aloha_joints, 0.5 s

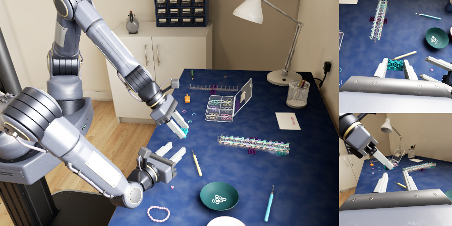R joints 21 63 4 89 84 68 22, 574 -84 95, 39 92 0, 92 -39 0, 40. L joints -50 55 -34 98 143 -10 60, 581 6 107, 61 -3 -80, -4 -100 0, 41. Torso joints 458. Camera 762 -805 662, -23 83 -50, 97 23 -6
[-0.871, 0.960, -0.598, 1.705, 2.503, -0.170, 1.053, 0.37, 0.361, 1.101, 0.070, 1.555, 1.466, 1.190, 0.376, 0.37, 0.458]

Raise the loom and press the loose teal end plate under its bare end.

[-0.569, 0.821, -0.206, 1.625, 2.342, -0.260, 0.737, 0.28, 0.254, 1.192, 0.134, 1.462, 1.550, 1.076, 0.374, 0.37, 0.458]
